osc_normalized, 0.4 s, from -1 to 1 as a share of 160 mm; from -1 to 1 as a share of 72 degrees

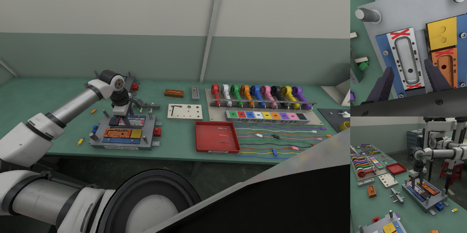R 677 36 81, 0 0 -100, -91 42 0, 56. Base. Head -22 52. Camera 239 -28 585, 57 -23 -79, -38 -93 0

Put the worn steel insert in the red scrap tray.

[0.005, -0.002, -0.118, 0.000, 0.000, 0.000, -0.02, 0.000, 0.000, 0.000, 0.000, 0.000]
